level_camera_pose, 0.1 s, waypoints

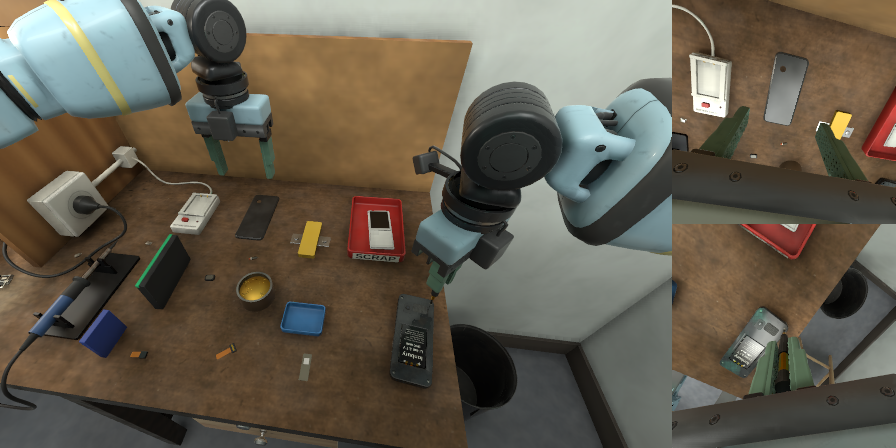R 142 331 228, -1 100 0, 79 1 61, 12. L -158 294 431, 0 100 -1, 99 0 -13, 76. Base. Head 8 45. Camera 411, 0 71 71, 100 0 0
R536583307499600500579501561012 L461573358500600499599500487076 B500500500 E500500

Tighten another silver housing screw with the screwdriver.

R536584307499600500598501520000 B501500500 E501498
